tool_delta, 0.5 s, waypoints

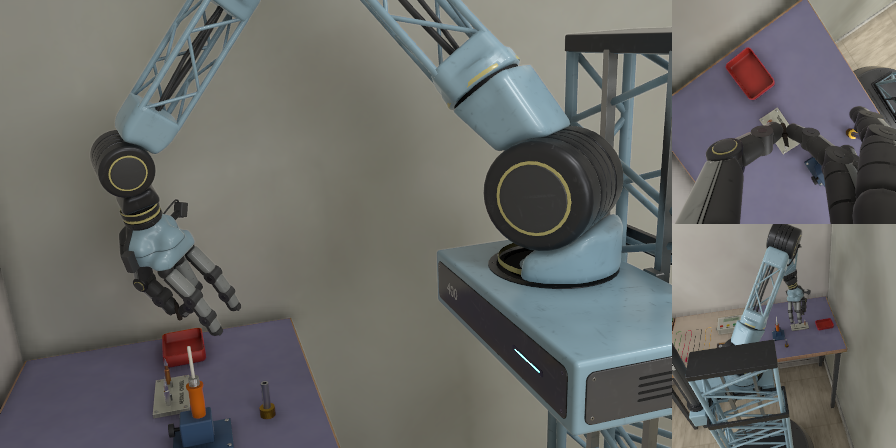R -306 427 1016, 8 95 29, 91 5 -41, 2, tips 0 -13 175, 30 95 176, 0 12 178, -30 94 176. Camera 591, -2 29 96, 100 7 0

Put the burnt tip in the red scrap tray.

R566420577504537451498t500511495i500500500m500482492r500500500
